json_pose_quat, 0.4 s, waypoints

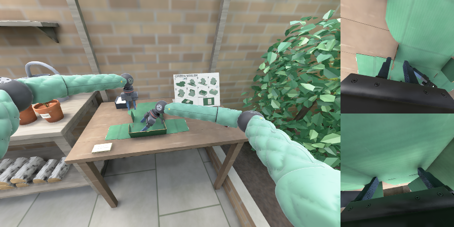R 819 90 818, 0 71 -71, -100 0 0, 107. L 941 158 900, -11 -1 -99, 3 -100 0, 34. Base. Head -9 34. Camera 154 -13 1380, 81 -12 -57, -15 -99 0
{"right": {"position": [0.819, 0.090, 0.818], "rotation": [0.271, -0.653, 0.654, 0.270], "gripper": 0.107}, "left": {"position": [0.941, 0.158, 0.900], "rotation": [0.002, 0.998, 0.013, -0.055], "gripper": 0.034}, "base": [0.000, 0.000, 0.000], "head": [-0.149, 0.599]}

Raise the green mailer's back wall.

{"right": {"position": [0.818, 0.089, 0.801], "rotation": [0.271, -0.653, 0.654, 0.268]}, "left": {"position": [0.942, 0.157, 0.896], "rotation": [-0.001, 0.999, -0.001, -0.051]}, "head": [-0.148, 0.600]}
